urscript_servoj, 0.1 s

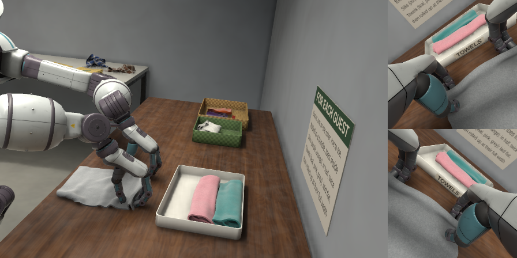R joints 133 53 -106 92 72 -50 39, 878 -296 821, -3 -1 -100, 99 16 -3, 23, tips 21 37 152, 30 81 154, 6 80 154. L joints 113 15 -79 85 44 -84 69, 863 -116 821, -3 -1 -100, -100 -2 3, 22, tips 22 -37 153, 30 -80 154, 6 -80 154. Torso joints 290. Base. Camera 1151 -1237 1402, -10 94 -33, 99 14 9
servoj([2.3141, 0.9259, -1.8518, 1.6076, 1.2614, -0.8705, 0.6762]) # right
rq_move(206) # right
set_thumb([0.021, 0.037, 0.152]) # right
set_index([0.030, 0.081, 0.154]) # right
set_middle([0.006, 0.080, 0.154]) # right
servoj([1.9737, 0.2572, -1.3737, 1.4826, 0.7735, -1.4610, 1.2108]) # left
rq_move(207) # left
set_thumb([0.022, -0.037, 0.153]) # left
set_index([0.030, -0.080, 0.154]) # left
set_middle([0.006, -0.080, 0.154]) # left
set_torso([0.290])
set_base([0.000, 0.000, 0.0000])

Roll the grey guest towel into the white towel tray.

servoj([2.3116, 0.9251, -1.8530, 1.6058, 1.2601, -0.8685, 0.6763]) # right
rq_move(234) # right
set_thumb([0.023, 0.047, 0.150]) # right
set_index([0.030, 0.074, 0.153]) # right
set_middle([0.006, 0.076, 0.153]) # right
servoj([1.9720, 0.2561, -1.3756, 1.4797, 0.7726, -1.4595, 1.2102]) # left
rq_move(238) # left
set_thumb([0.023, -0.048, 0.150]) # left
set_index([0.030, -0.074, 0.152]) # left
set_middle([0.006, -0.075, 0.153]) # left
set_base([0.000, 0.000, 0.0001])
